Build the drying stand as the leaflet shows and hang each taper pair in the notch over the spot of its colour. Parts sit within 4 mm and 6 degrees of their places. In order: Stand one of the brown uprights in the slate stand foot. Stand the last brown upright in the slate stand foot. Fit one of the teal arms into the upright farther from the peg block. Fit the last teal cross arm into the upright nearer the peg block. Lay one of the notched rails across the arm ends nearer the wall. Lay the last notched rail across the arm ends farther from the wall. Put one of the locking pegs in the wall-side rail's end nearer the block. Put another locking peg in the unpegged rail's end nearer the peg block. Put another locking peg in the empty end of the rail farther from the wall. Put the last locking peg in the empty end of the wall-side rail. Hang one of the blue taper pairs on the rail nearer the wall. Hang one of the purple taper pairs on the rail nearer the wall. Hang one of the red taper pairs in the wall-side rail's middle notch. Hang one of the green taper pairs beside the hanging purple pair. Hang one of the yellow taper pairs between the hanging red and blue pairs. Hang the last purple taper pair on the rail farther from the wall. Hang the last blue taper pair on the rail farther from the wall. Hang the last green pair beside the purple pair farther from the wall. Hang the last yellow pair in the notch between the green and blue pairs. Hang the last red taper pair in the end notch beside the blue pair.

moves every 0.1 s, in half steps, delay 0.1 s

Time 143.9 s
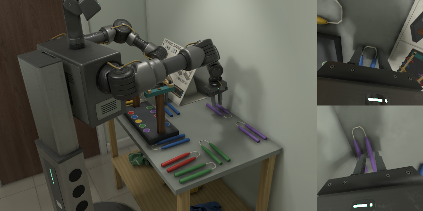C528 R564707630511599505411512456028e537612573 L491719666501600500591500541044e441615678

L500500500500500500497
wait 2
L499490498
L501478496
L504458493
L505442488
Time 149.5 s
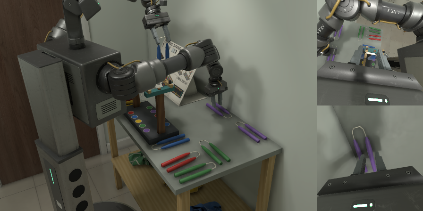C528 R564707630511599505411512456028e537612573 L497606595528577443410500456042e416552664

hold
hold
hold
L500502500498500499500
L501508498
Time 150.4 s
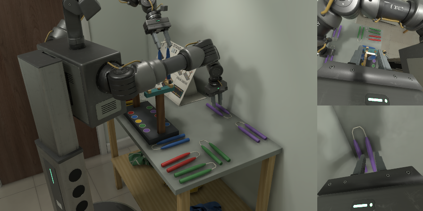C528 R564707630511599505411512456028e537612573 L497613594529575441410500456042e417555667

L500578500
L498594501
L498600501e531544514
L500600500e533546511
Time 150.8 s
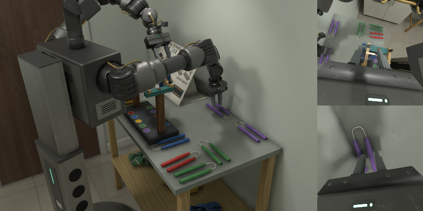C528 R564707630511599505411512456028e537612573 L497631594529575441410500456042e423562670

L500596500e534548511
L499590498e532548509
L498564501e523536506
L498540501500500500500e512524505
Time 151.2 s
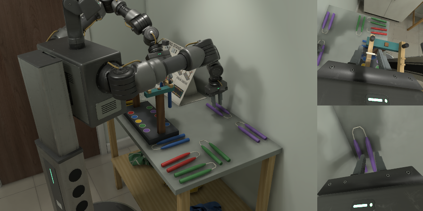C528 R564707630511599505411512456028e537612573 L497652594529575440410500456042e430573672

L498520501e507512502
L498512501e502506501
L500504500
hold
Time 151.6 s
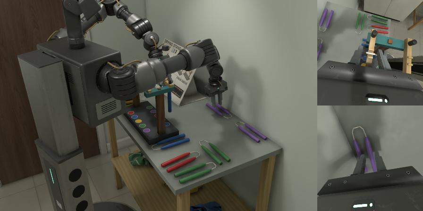C528 R564707630511599505411512456028e537612573 L497656594529575440410500456042e432576673

hold
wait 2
L500500500500500500516
hold
hold
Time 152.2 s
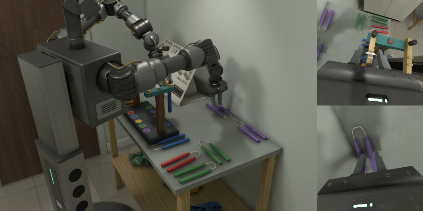C528 R564707630511599505411512456028e537612573 L497656594529575440410500456042e432577673

hold
hold
hold
R502506501 L497494503
R504516501 L494488508
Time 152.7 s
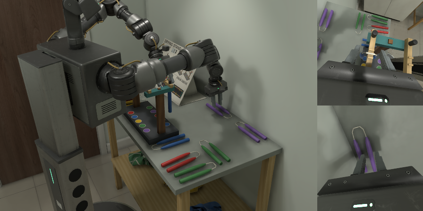C528 R564707630511599505411512456028e537612573 L497656594529575440410500456058e432577673

R507528502 L492480515
R509536502 L488472524
R506538500 L485462534500498500500
R502534499 L483452547502494501500
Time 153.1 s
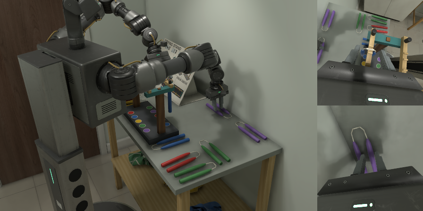C528 R566714630511599505411512456028e536617575 L495651599529575440410500456058e429574675

R498524501 L484448574507486504500
R498514501500500500486 L488450600510478505500
R500506500 L492468621513468509500e433458514
L495488631516462512500
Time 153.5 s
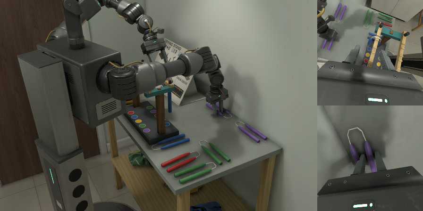C528 R566718630510599505411512456021e535621576 L493640617534579449417500445058e416566680

L496504620515460514500
R500500500500500500495 L493516602513462515500
L492520578512470513500
R500500500 L491518561509476510500
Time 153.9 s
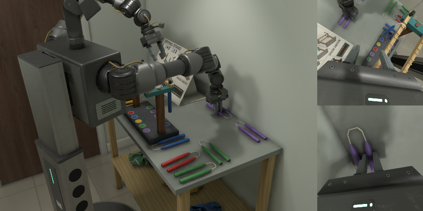C528 R566718630511599505411512456017e535622576 L492642641537587468436499423058e407561682

L493514540506484507500
L497508524503490503500
L498504509
L499502502501498502500
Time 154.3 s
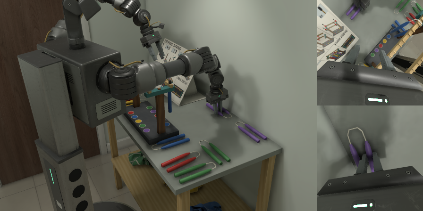C528 R566718630511599505411512456017e535622576 L491644649537589475444499417058e406561682

hold
hold
R497500497
R492500494
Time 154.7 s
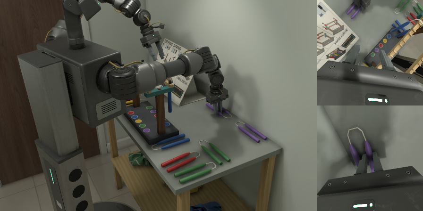C528 R566718630511599505411512456017e535622576 L490644649536590475445499417058e406561682

R483500491
R476500488
R476500488
R478500488
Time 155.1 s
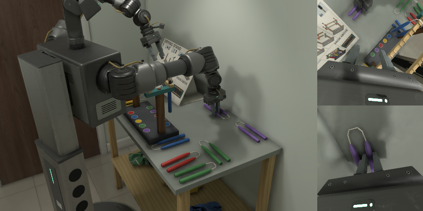C528 R562718628511599505411512456017e537620573 L490644649536590475445499417058e406561682

R483500493
R490500495
hold
hold
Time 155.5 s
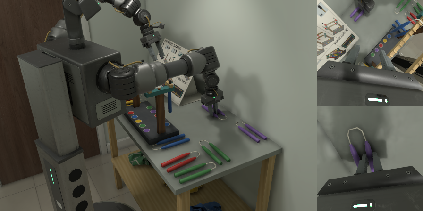C528 R559718627511599505411512456017e539619571 L490644649536590475445499417058e406561682

hold
R498500501500500500512
hold
hold
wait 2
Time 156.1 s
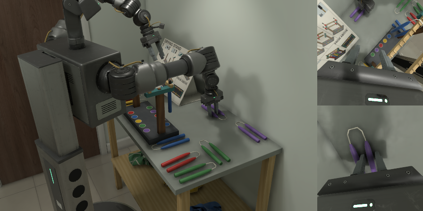C528 R559719627511599505411512456029e539619571 L490644649536590475445499417058e406561682

hold
R500494500 L499502504
R500488500 L498504513502498499500
R500476500 L493514531502492501500
R503464497 L486524552504486505500e492504509
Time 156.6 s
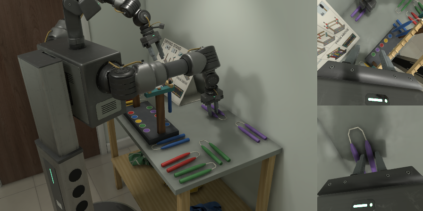C528 R559717627510599505411512456029e539619571 L490645651537590476446500416058e405561682

R512448486497500505500 L475544576505474511500e491516517
R525440472493500512500 L462564595506462515500e491536532
R540448459492500515500 L448576593508454519500e490552543
R545466455493500512528 L441580582506450521500e496550537
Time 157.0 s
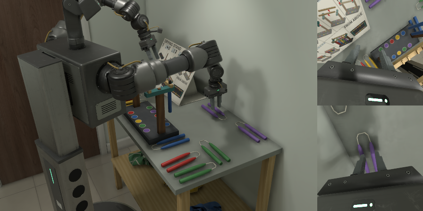C528 R563706622505600503410506456029e540612568 L484656668533594488466499406058e403566687

R539490463496500507500 L435584568505448524500e500548529
R528508475 L431584556503446524500e501556531
R515520487 L429588548501446525500
R505522496 L430594544499448523500
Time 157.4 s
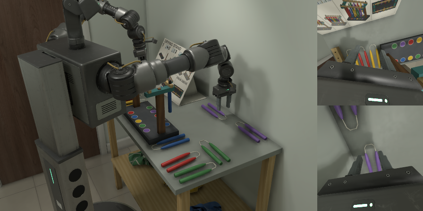C528 R570704615500600500410500456054e542610565 L470675683518598500506499400058e403577694

R499520502 L440600537496452520500e506576527
R499512502 L452602529495458518500e508586527
L470590519496470514500
L488572510498482507500
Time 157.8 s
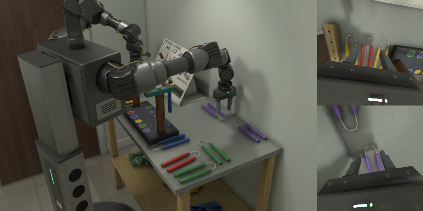C528 R570708616500600500410500456057e542613566 L458697691502600501539500408058e404593700

L496550501501492502500
L499532498
R499500498 L500520500500500500500
L500512500
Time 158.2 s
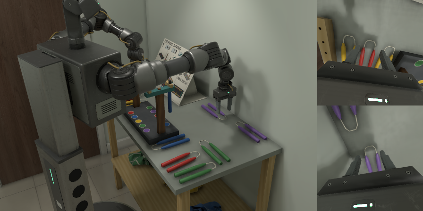C528 R570708615500600500410500456057e542613566 L457707691500600500544500410058e407602701

hold
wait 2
L500500500
hold
hold
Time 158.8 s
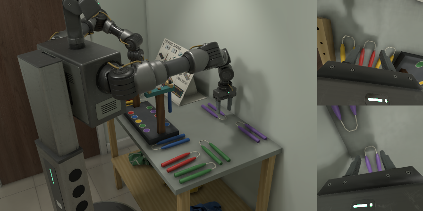C528 R570708615500600500410500456057e542613565 L457708691500600500544500410058e407604702

hold
R500506500
R500516500
R500528500
R502536499e499536504
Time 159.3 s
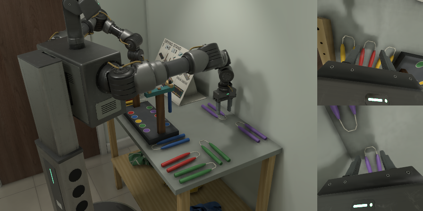C528 R570710615500600500410500456057e541614566 L457708691500600500544500410058e407604702

R502538499e497536503
R500534500
R498522501
R498514501
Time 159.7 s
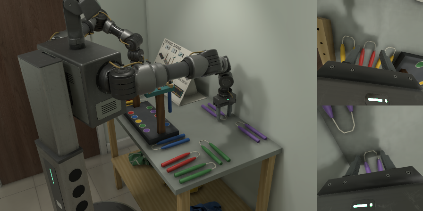C528 R570718615500600500410500456057e541621567 L457708691500600500544500410058e407604702

hold
R500502500
R500500500501500502485
hold
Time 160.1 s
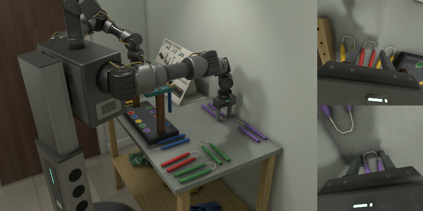C528 R570719615500600500410500456057e541623568 L457708691500600500544500410058e407604702

R500500500500500500500
hold
R500500500500500500497
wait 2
R498490501
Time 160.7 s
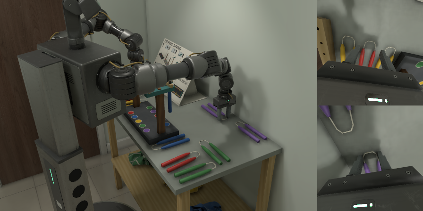C528 R570719615500600500410500456043e540623568 L457708691500600500544500410058e407604702

R499478502
R498458507
R493440511
R487428520
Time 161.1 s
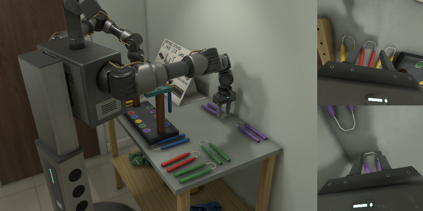C528 R570713616500600500410500456043e541620567 L457708691500600500544500410058e407604702

R483424528
R481428535
R480436539
R479448542
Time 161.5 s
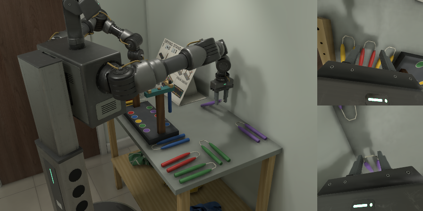C528 R566697623500600500410500456043e539610570 L457708691500600500544500410058e407604702

R482460537500500500490
R487474525500500500490
R492484515500500500490
R497492505
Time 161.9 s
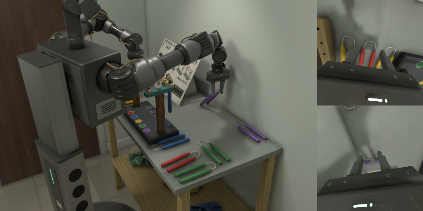C528 R563690630500600500410500456042e533606577 L457708692500600500544500410058e407604702

hold
R500500500
hold
hold
hold
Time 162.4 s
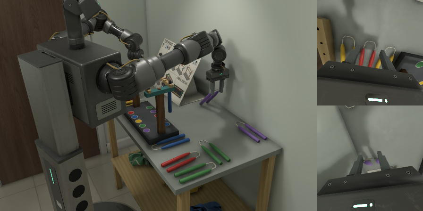C528 R563689630500600500410500456042e533605578 L457708691500600500544500410058e407604702

R499494498
R499486498
R499472498499494498500
R494458495495486497500
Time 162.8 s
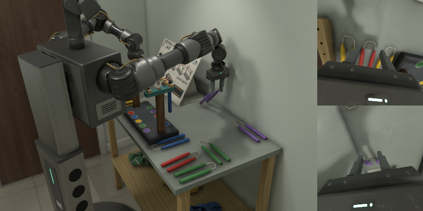C528 R563687630500600500411500455042e533605578 L457708691500600500544500410058e407604702

R486434488487472491500e478442509
R476414482481458485500e466414510
R471402479478448482500e456400505
R471404479479446479500e454404499
